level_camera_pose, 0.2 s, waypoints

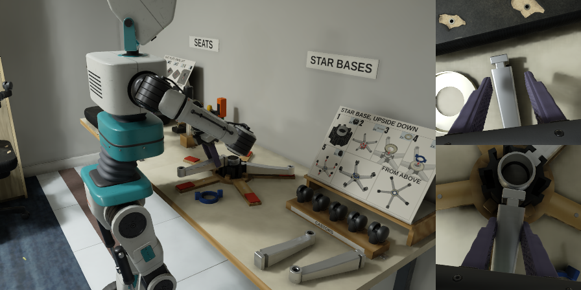R -4 606 1404, 32 93 21, 56 0 -83, 36. L -402 615 1996, -18 93 33, 87 -1 49, 52. Base. Camera 692, 0 35 94, 100 -1 0
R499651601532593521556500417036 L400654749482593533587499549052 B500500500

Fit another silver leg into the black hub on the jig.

R499652601531593522557500418027 L400654749482593533587500549052
